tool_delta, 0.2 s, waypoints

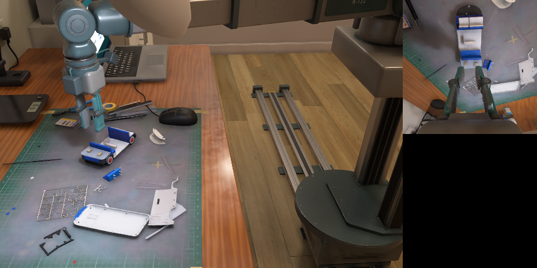R -245 442 735, 0 100 0, 91 0 -41, 24. Camera 552, 0 54 84, 100 0 0

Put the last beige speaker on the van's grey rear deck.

R516514476500500500540
